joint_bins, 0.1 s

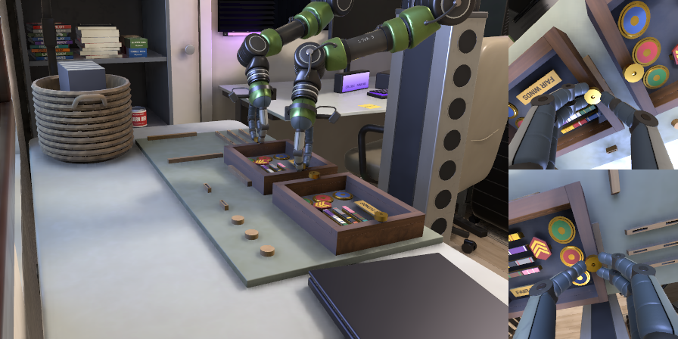R joints -18 -1 73 41 -62 98, 415 -45 824, -2 -1 -100, -11 -99 1, 14, tips 0 -18 145, 12 15 146, -12 11 146. L joints -16 -8 80 -42 -63 -95, 409 197 822, -1 -1 -100, 60 80 -1, 15, tips 0 18 145, 12 -15 146, -12 -14 146. Torso joints 821. Base. Camera 942 1192 1196, -36 -87 -33, -93 38 2

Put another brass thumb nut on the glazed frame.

122 125 131 107 147 171 1 128 128 128 128 128 128 128 128 128 135 124 131 146 149 86 1 128 128 128 128 128 128 128 128 128 128 128 128 128
